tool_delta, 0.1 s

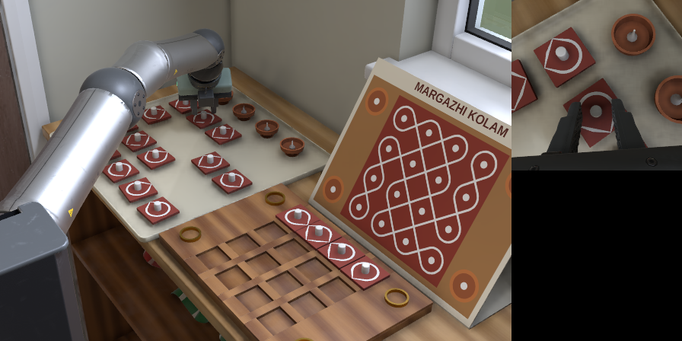R -117 808 1442, -7 87 49, 99 0 14, 31. Camera 851, 0 56 83, 100 0 0

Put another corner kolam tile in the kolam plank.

R496500507500500500500
